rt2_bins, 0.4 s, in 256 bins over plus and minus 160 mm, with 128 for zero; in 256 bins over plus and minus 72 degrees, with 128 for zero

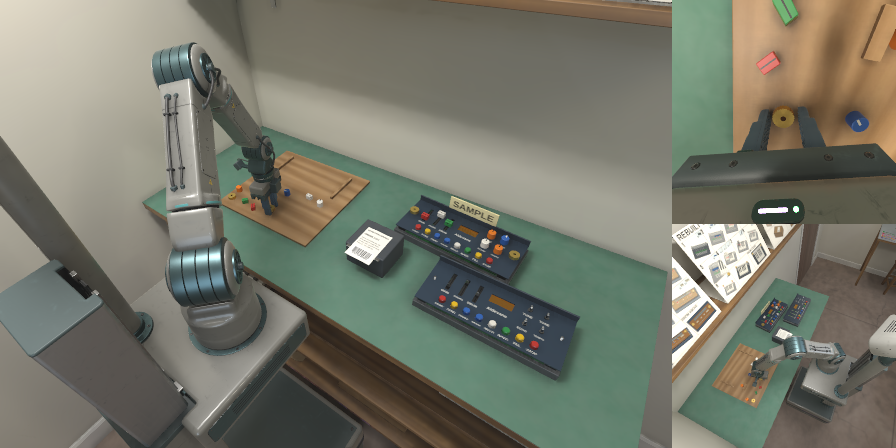R 453 269 23, 0 0 -100, 96 27 -1, 33. Base. Camera -137 -483 820, 56 46 -69, 59 -81 -6

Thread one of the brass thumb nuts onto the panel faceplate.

0 128 128 128 128 128 128 254 128 128 128
